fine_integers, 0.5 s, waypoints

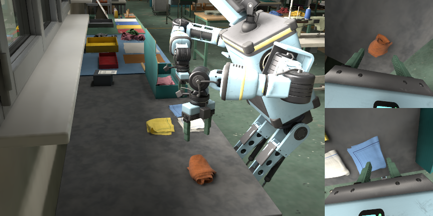R 394 -136 89, 1 0 -100, 0 -100 0, 44. L 483 464 160, 0 1 -100, -92 -40 0, 80. Base. Camera 801 1470 710, -17 -90 -40, -98 18 2
39423,-13573,8872,-31377,-6,-86,4363,48280,46363,16050,-26235,17179,111,7975,0,0,0

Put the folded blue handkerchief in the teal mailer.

39306,-13811,7250,-31354,-399,-125,4419,48273,46344,16067,-26236,17180,103,7975,2,15,-1
